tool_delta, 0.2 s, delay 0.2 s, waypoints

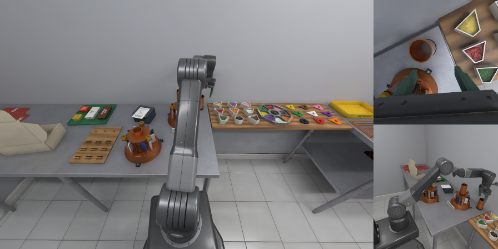R 125 486 852, -3 99 14, 94 7 -33, 75. Base. Head -6 42. Camera 646, 0 67 74, 100 0 0

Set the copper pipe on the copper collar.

R537466513500503452500 B500499500 E496501
